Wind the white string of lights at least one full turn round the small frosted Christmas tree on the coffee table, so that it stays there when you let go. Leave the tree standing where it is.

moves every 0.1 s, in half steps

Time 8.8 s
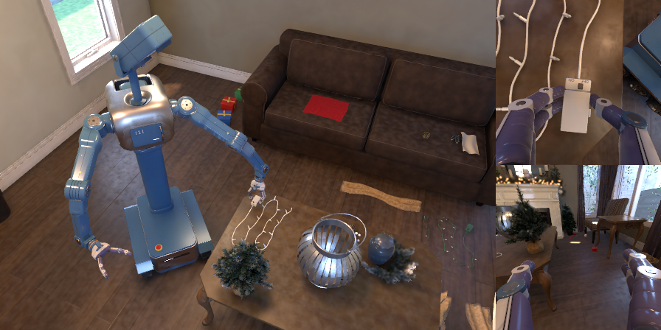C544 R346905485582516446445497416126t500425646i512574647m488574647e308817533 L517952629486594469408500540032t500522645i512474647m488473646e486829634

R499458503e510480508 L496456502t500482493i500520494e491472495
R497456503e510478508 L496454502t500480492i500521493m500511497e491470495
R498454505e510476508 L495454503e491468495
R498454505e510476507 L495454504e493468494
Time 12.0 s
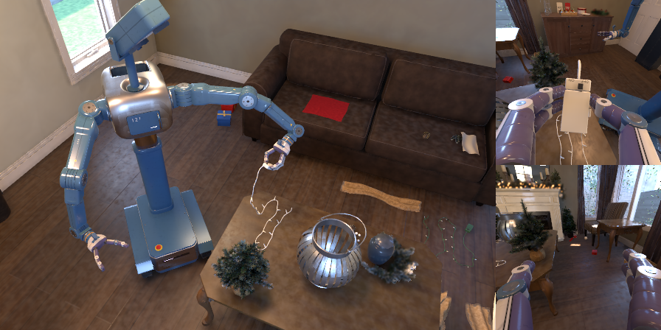C544 R346888485583516446446497416126t500425646i512574647m488574647e308800534 L532839597438548437429500570031t500522645i512474647m488473646e500767648

L498388472484498512500
L498390472484498512500
L498390472482496513500
L497390470480496514500
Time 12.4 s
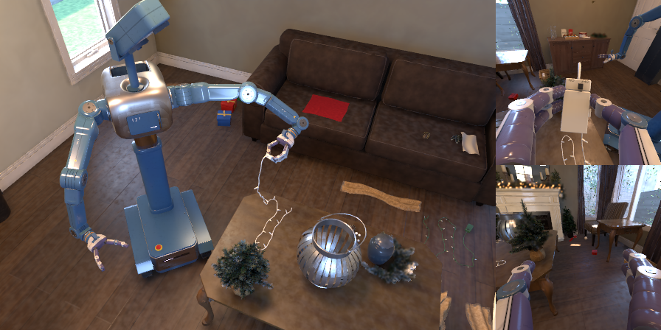C544 R346888485583516446446497416126t500425646i512574647m488574647e308800534 L534817589436533431427502569031t500522645i512474647m488473646e500760651

L496390469479494512500
L496390467478492510500
L496392467478490510500
L496394469478490510500
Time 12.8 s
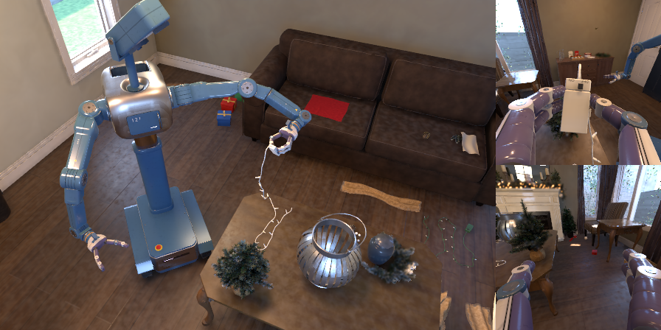C544 R346888485583516446446497416126t500425646i512574647m488574647e308800534 L536794579437517424424507564031t500522645i512474647m488473646e500755652

L496396469476490511500
L498396463476488509500
L498396463475486507500
L498396463475484507500
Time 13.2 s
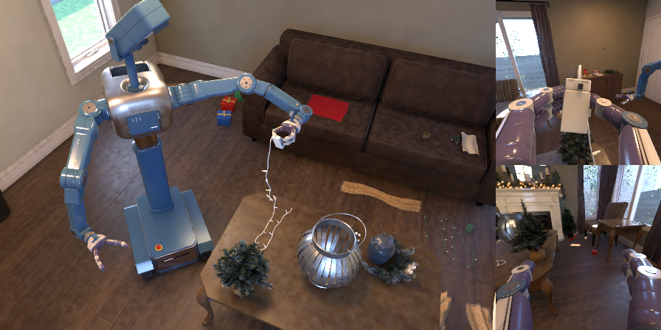C544 R346888485583516446446497416126t500425646i512574647m488574647e308800534 L538773569443499418418513556031t500522645i512474647m488473646e499749653

L499398465477482508500
L501396464477482508500
L502398466477482508500
L502402466479480507500
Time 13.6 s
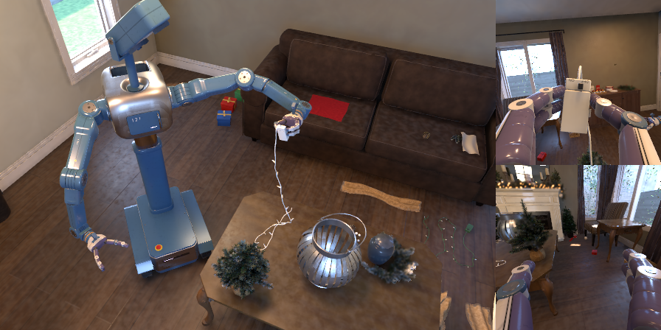C544 R346888485583516446446497416126t500425646i512574647m488574647e308800534 L541751559454481413411517543031t500522645i512474647m488473646e497744653

L506398464482478508500
L505400467486478509500
L505398467486478509500
L507396468486478509500
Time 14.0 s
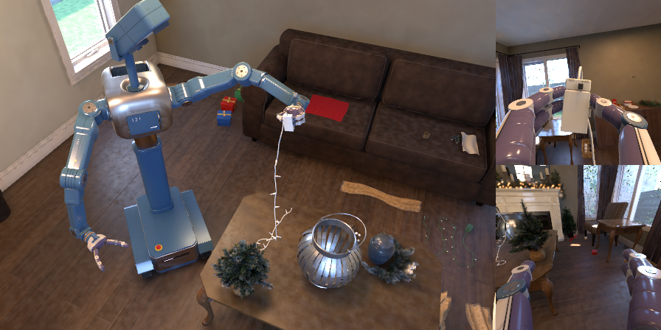C544 R346888485583516446446497416126t500425646i512574647m488574647e308800534 L544729549469469410405515527031t500522645i512474647m488473646e495736653

L507400468489476510500
L505398469491476509500
L503404474493478508500t500481493i500522492m500510498
L499440489496486506500
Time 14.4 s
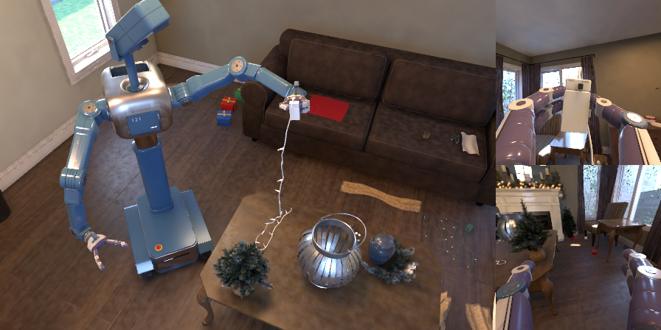C544 R345888485583516446445497416126t500425646i512574647m488574647e308800534 L546709540484462409401511513031t500522645i512475646m488473646e491727650

hold
L498496510498496501500
hold
hold
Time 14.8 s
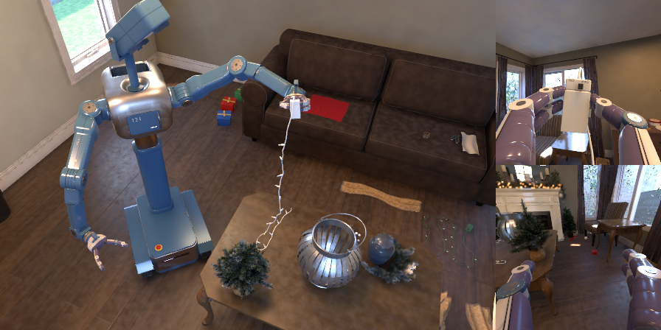C544 R346888485583516446446497416126t500425646i512574647m488574647e308800534 L547708540486461409401511511031t500522645i512475646m488473646e490726650

hold
hold
hold
hold
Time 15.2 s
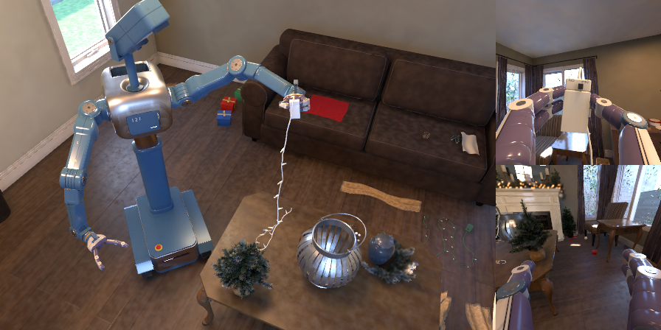C544 R346888485583516446446497416126t500425646i512574647m488574647e308800534 L546708540486461409401511511031t500522645i512475646m488473646e490726650

L498492510501498502500
L497454497498490505500
L492414482494484507500
L481398473494482505500
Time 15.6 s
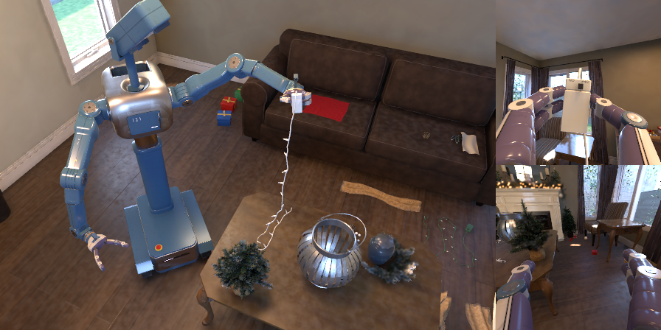C544 R346888485583516446445497416126t500425646i512574647m488574647e308800534 L546696536493459409400508504031t500522645i512475646m488473646e488722648

L471398471494484505500
L462402471495488504500
L456408472495490503500
L449412471494492501500
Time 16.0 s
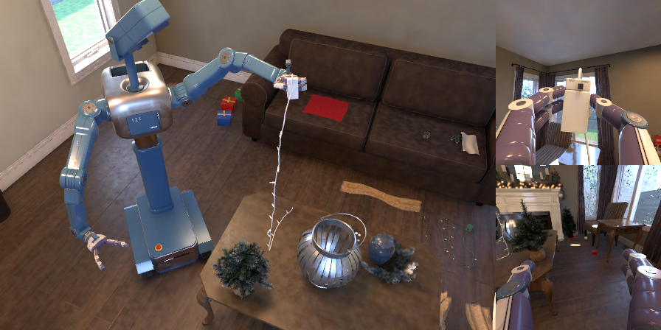C544 R346888485583516446445497416126t500425646i512574647m488574647e308800534 L538675527501455411400506496031t500522645i512475646m488473646e480712643

L439412469494494501500
L432418468494496501500
L430426468494496501500
L425432466494500501500
